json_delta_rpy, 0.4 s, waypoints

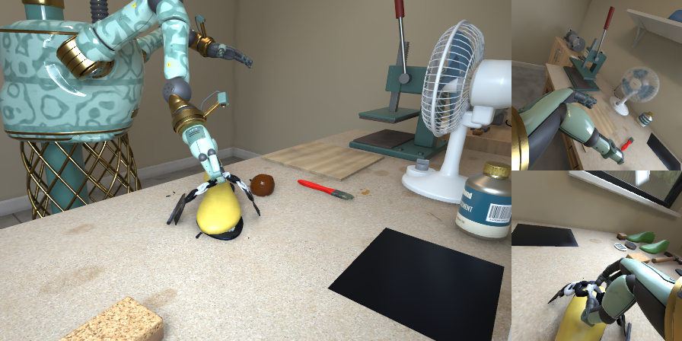R 400 -406 79, 46 2 -89, 4 -100 0, 16, tips 13 17 91, 15 53 92, 5 38 53. L 418 88 291, 37 -88 -29, -88 -43 19, 81, tips 13 10 103, 18 -89 104, 3 -89 105. Camera 418 -1004 307, 6 94 -32, 100 -5 4

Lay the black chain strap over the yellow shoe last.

{"right": {"position": {"x": 2.4, "y": 0.8, "z": -27.1}, "rotation": {"roll": 6.9, "pitch": 9.7, "yaw": 2.9}, "grip": 0.00, "thumb": {"thumb_x": -0.7, "thumb_y": 3.3, "thumb_z": -2.2}, "index": {"index_x": 1.0, "index_y": -7.0, "index_z": -3.0}, "middle": {"middle_x": 0.0, "middle_y": 0.0, "middle_z": -0.1}}, "left": {"position": {"x": -0.2, "y": 0.6, "z": 0.1}, "rotation": {"roll": 0.0, "pitch": -0.1, "yaw": 0.0}}}
